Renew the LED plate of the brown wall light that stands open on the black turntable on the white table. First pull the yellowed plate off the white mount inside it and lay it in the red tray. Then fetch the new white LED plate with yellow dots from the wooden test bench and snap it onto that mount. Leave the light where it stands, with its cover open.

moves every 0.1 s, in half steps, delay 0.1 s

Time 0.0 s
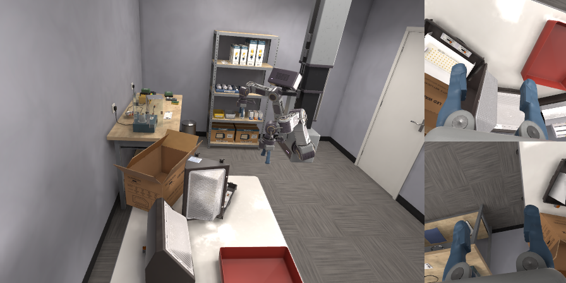C526 R570663711500600500510500400072e624611691 L587665544500600500510500400072e631613582

hold
Le508496501
Le523490502
Le532486502
Le537484504
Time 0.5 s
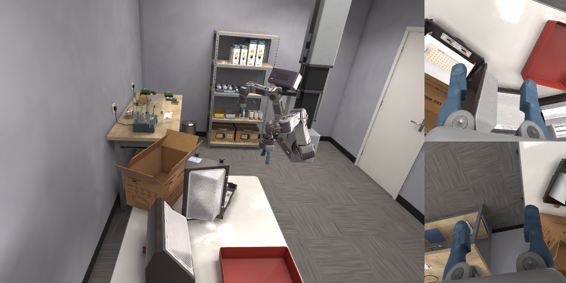C526 R570663711500600500510500400072e624611691 L587665543500600500510500400072e632612582

Le537484504
Le535486502
Le533490499
Le530492496
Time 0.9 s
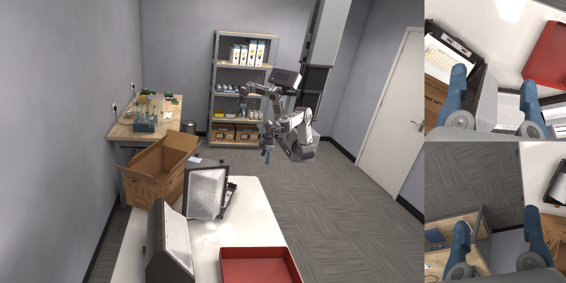C526 R570663711500600500510500400072e624611691 L587665543500600500510500400072e638610582

hold
Re512494506
Re522490508
R500500500500500500462e526488510 L500500500500500500460
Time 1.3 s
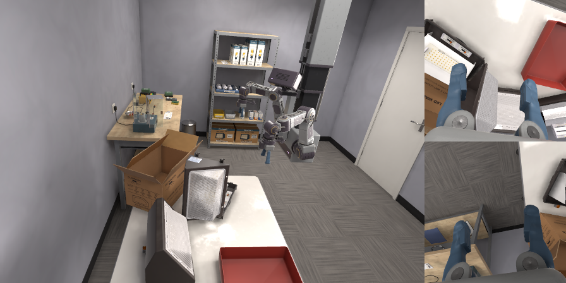C526 R570663711500600500510500400072e625611691 L587665544500600500510500400072e642609582

R497504497e520492502 L499504506500502500460
R492512491500498503500e508498491 L496510514498504501460
R481528477499498508500 L491522530498508501500
R469548461497496513500 L487536551498512504460
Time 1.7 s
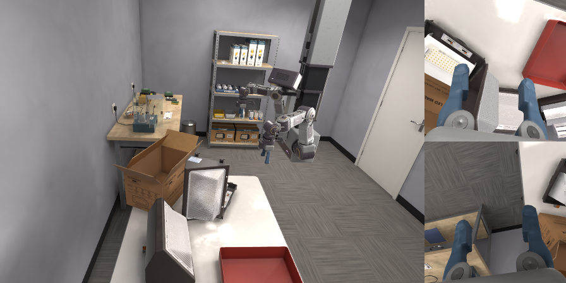C526 R569664710499600500510500401063e628610692 L586666545500600500508500400063e642609582

R454568447497496515500 L483552571498518504460
R446582436497494518500e474522449 L479564589497522505460
R439590428495494522500e479522458 L477572598497526505460
R436594423496494524500e480518472 L475574603497526505500
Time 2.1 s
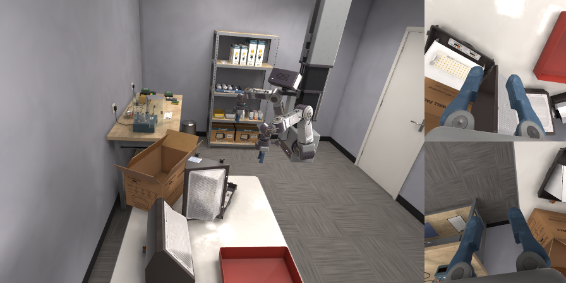C526 R561675701491600498513499401034e624612684 L583675557498600498498498400028e641609589

R436596423496494524500e477516485 L475576605497526505500e488508543
R436596423496492524500e471514495 L474578608498528507500
R444594422494492525500e470516501 L474580608498528507500
R455592418494492528500e471516503 L474580608498528507500e477514529
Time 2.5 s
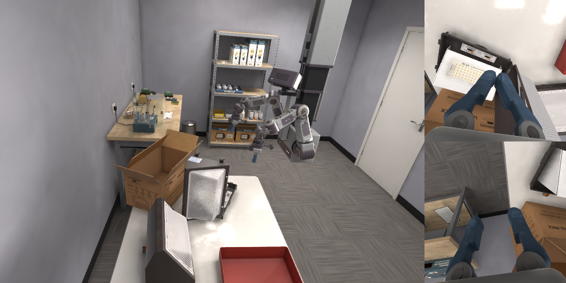C526 R551692688479598494517498401034e620615681 L579688575494600496482495402000e638610597

R475586415494492531500e480512501 L476578607498528507500e476512512
R500580410494492531500e490506500 L476576607498528507500e470512498
R524574406494492533500e496502498 L476570601498526507500e464514493
R545572402494490533500e496504495 L479564592498524507500e459518494
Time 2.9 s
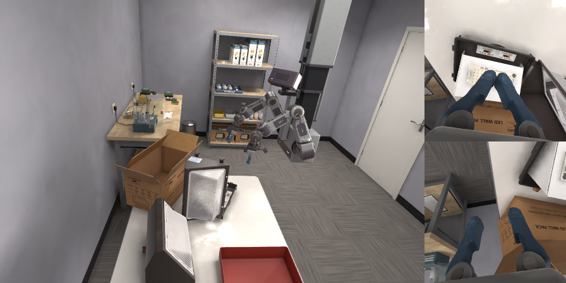C526 R547707674464593490522498402034e616618681 L574702593490599495467493406000e634613601

R555570399494490533500e488510489 L482550573499518506500e463518496
R559568398494490533500e478522482 L487536554498514504500e472516497
R556562404492490532500e469534474 L491522533
R552558412493490529500e465542464
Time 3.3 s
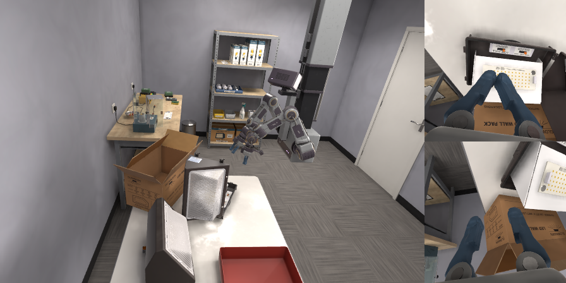C526 R556719658448584485527499404034e614620680 L571710604488599495457490410000e627616600

R543546429494492525500e469542461 L498504507501502502500
R531532449495494517500e476536468 L498500501
R519520469498496510500e486524480
R509510485
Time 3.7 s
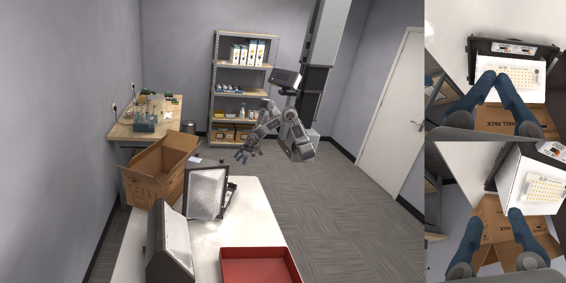C526 R562726646438576480531500405034e609626674 L571711606487599496456490411000e626616600

hold
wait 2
R500500500
Re489502512
Re484504518
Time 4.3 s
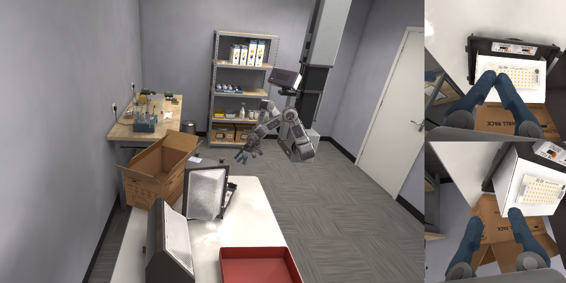C526 R563727645437575479532500405034e608628672 L571711606487599496456490411000e626616600

hold
hold
hold
hold
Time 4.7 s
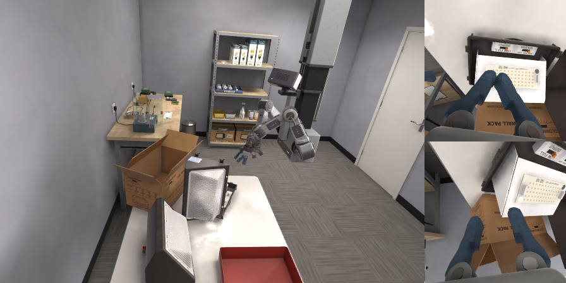C526 R563727645437575479532500405034e606628675 L571711606487599496456490411000e626616600

B500504496
B501512487
B503522475
B505533464
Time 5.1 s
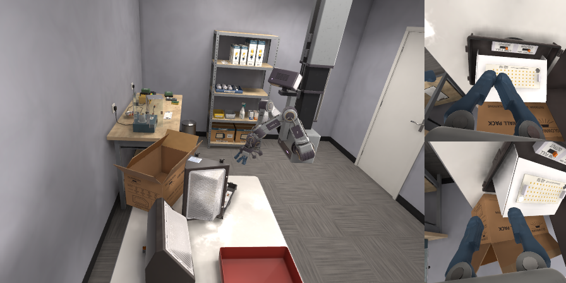C526 R563727645437575481529500404034e607628673 L570711605487599496454490412000e626616599

B507543454
B508550445
B509556438
B510561433
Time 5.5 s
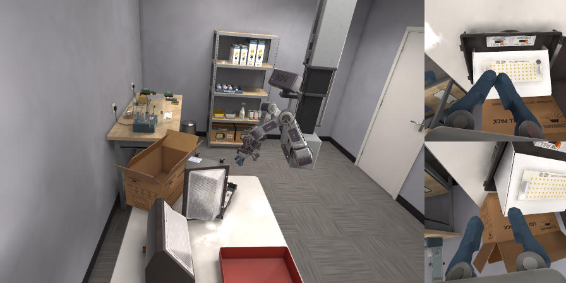C526 R563727640434575490515500401034e609628663 L563711600486599498441490420000e618616587

B511565430
B512566428
B512565428
B512562431
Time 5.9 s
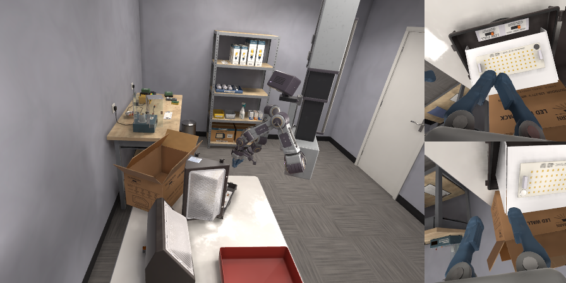C526 R560727633434575504493500400034e611628646 L553711594486599501425490434000e604616569

B510558436
B509552442
B507545450
B506537459
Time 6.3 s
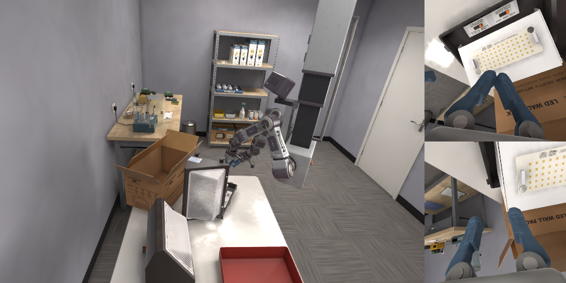C526 R557727628436575517474500403034e610628631 L542711591487599503414490450000e587616557

B504528470
B502517481
B501507492
hold
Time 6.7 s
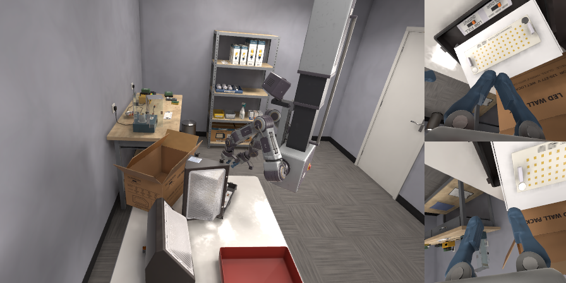C526 R555727626437575522466500406034e608628623 L537711590487599505410490457000e578616552

hold
hold
hold
hold
R497504490 L496508501
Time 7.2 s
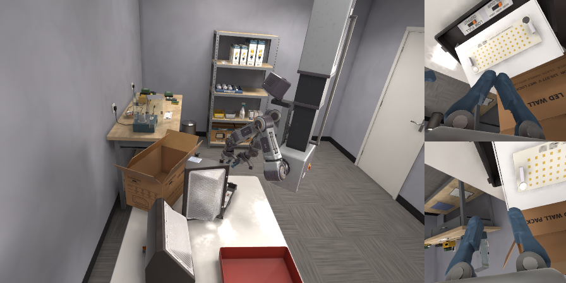C526 R556727626438575522467500406034e607628623 L537711590487599505410490457000e578616552

R495510478e487514497 L488520502e477510503
R488522456e473532499 L477540506e458524511
R479532442e462550500 L466556509e447536520
R467546437500500503500e452570501 L459566510
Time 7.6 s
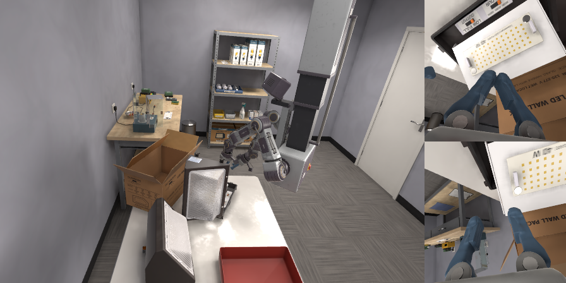C526 R554729622438575522466500406034e606630623 L535715591487599505410490457000e574618553

R459556443e450586505 L459566510
R454560462e456588515 L467556506
R456558484e466582522 L477540506
R464546500e478564523 L487524503
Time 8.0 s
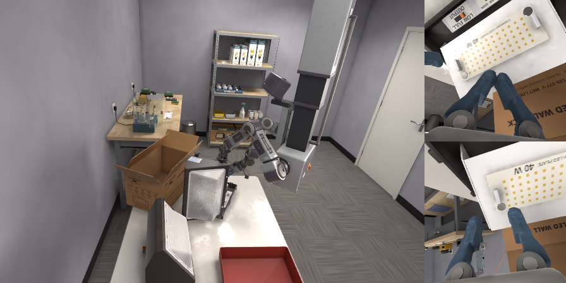C526 R547738613437574522466500406034e598643623 L529725592487599505410491457000e566625557

R475532507e488542520
R487518506e493526513
Re498512507
hold
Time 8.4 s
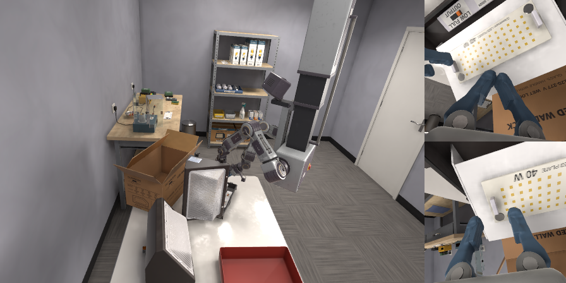C526 R543744614437574522466500406034e595652627 L528727593487599505410490457000e564628558

hold
hold
hold
R498502501e498506504 L498504510501502502500
R494504502e498512510 L495510519505504503500
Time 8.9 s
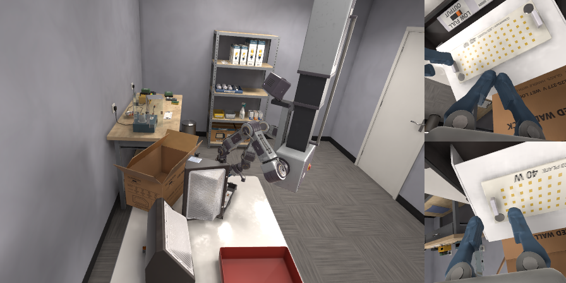C526 R543744614437574522467500406034e595652627 L528727593487599505410490457000e564628558

R489510506e496522514 L492520538512508508500
R485516507501500502500e495528517 L487528551516510513500
R482520509e495532517 L483538568521514516500e481538521
R480522511e497534515 L479542576524516520500e474546521
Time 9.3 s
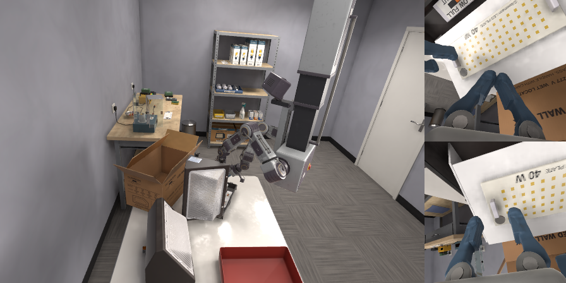C526 R541746614437574523466500406034e594655629 L526731599482598512409488460000e563630561

R479522509e497532515 L477542570522514518500
R481520508e496530511 L478538556518510513500
R485518507e499528514 L482530538512506508500
R488514504e501522514 L484524521
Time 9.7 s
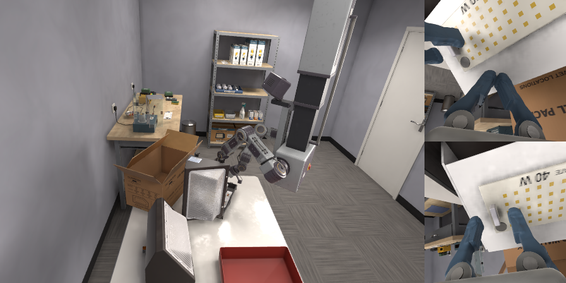C526 R538749616436574523466500406034e594660632 L522738610475594524407484465000e559638564

R493510503e500520513 L488516510
R494506502e500518513 L491510505
L495504504501500502500
L498502501
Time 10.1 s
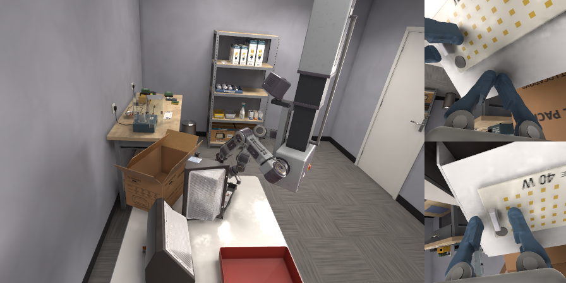C526 R536751617436574523466500406034e594664634 L520741612474593526407484466000e557642566

hold
R500500500500502500466
hold
hold
